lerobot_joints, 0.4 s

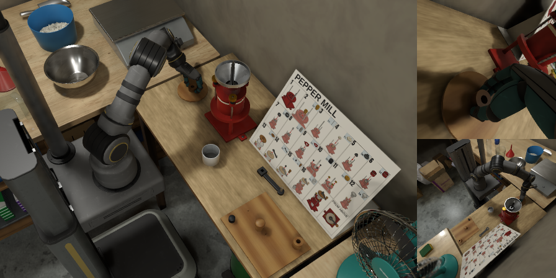R joints -15 44 33 92 -60 77 138, 457 201 26, 0 0 -100, 42 -91 0, 28, tips 13 18 105, 17 58 106, 3 58 106. Torso joints 571. Base. Camera -64 -731 1183, 31 49 -81, 85 -53 0
{"j1.pos": -15.3, "j2.pos": 44.4, "j3.pos": 33.3, "j4.pos": 92.1, "j5.pos": -59.8, "j6.pos": 77.2, "j7.pos": 137.8, "grip.pos": 35, "thumb_x.pos": 12.8, "thumb_y.pos": 17.6, "thumb_z.pos": 105.0, "index_x.pos": 17.4, "index_y.pos": 58.5, "index_z.pos": 105.8, "middle_x.pos": 3.4, "middle_y.pos": 58.4, "middle_z.pos": 105.5, "t1.pos": 571.3, "forward.pos": 0.0, "left.pos": 0.0, "turn_left.pos": 0.0}

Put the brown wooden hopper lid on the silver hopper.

{"j1.pos": -15.0, "j2.pos": 43.1, "j3.pos": 33.7, "j4.pos": 92.1, "j5.pos": -59.1, "j6.pos": 77.9, "j7.pos": 137.0, "grip.pos": 11, "thumb_x.pos": 15.7, "thumb_y.pos": 49.6, "thumb_z.pos": 92.8, "index_x.pos": 16.6, "index_y.pos": 36.0, "index_z.pos": 97.7, "middle_x.pos": 3.7, "middle_y.pos": 46.0, "middle_z.pos": 101.2, "t1.pos": 571.3, "forward.pos": 0.0, "left.pos": 0.0, "turn_left.pos": 0.0}
